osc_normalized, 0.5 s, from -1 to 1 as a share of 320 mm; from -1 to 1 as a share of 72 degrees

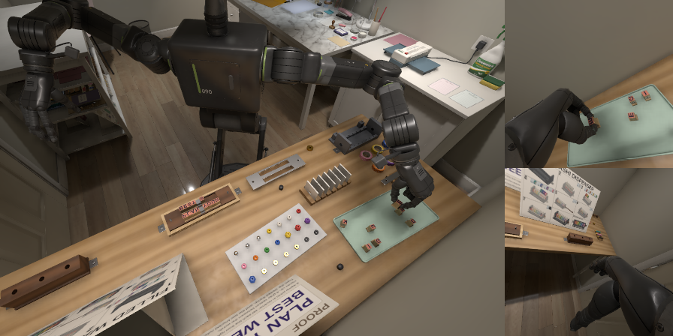R 317 -398 241, 0 0 -100, 100 0 0, 96, tips 15 -12 123, 21 106 124, 4 106 125, -13 107 122, -28 104 102. L 350 595 107, 5 5 -100, -68 -73 -6, 2, tips 15 -34 125, 16 -59 126, 7 -44 65, -10 -41 58, -22 -40 52. Base. Camera 721 218 694, -58 -9 -81, -15 99 0

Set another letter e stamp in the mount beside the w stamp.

[0.000, 0.000, 0.000, 0.000, 0.000, 0.000, -1.00, 0.000, 0.000, 0.000, 0.000, 0.000, 0.000, 0.000, 0.000, 0.000, 0.000, 0.000, 0.000, 0.000, 0.000, 0.000, 0.084, -0.419, 0.003, 0.020, -0.017, -0.026, 1.00, 0.000, 0.000, 0.000, 0.000, 0.000, 0.000, 0.000, -0.002, -0.004, 0.000, -0.003, -0.003, 0.000, 0.000, 0.000, 0.000, 0.000, 0.000]
